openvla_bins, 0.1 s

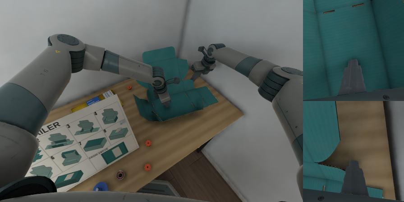R 274 -140 915, -20 43 88, 95 -15 29, 0. L 93 24 812, 27 51 82, 27 78 -57, 0. Base. Head 5 53. Camera 1484, 0 -60 -80

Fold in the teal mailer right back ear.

126 136 122 128 126 128 0 128 128 128 128 128 128 0 128 128 128 128 128
